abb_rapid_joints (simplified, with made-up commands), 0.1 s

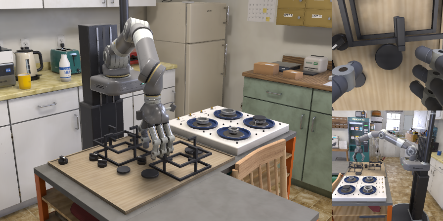R joints 20 60 -16 53 -8 81 -47, 710 -332 118, 0 1 -100, 99 -17 0, 76, tips 0 -50 176, 30 48 178, 0 49 178, -30 49 178. Torso joints 809. Base. Camera 1625 -1164 645, -68 67 -30, 70 71 0
MoveAbsJ [19.9,60.0,-16.1,53.5,-7.9,81.0,-47.2], v10, fine, tool0;
g_MoveTo 75.9;
Set_thumb [0.0,-50.5,175.9];
Set_index [30.3,47.9,177.8];
Set_middle [0.0,48.7,177.9];
Set_ring [-30.3,48.5,177.8];
Set_torso [809.3];
Set_base [0.0,0.0,0.0];

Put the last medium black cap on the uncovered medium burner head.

MoveAbsJ [21.4,63.3,-15.5,51.9,-6.8,78.2,-47.0], v300, fine, tool0;
g_MoveTo 76.5;
Set_thumb [0.0,-50.9,175.9];
Set_middle [0.0,48.6,178.4];
Set_ring [-30.3,48.6,177.7];
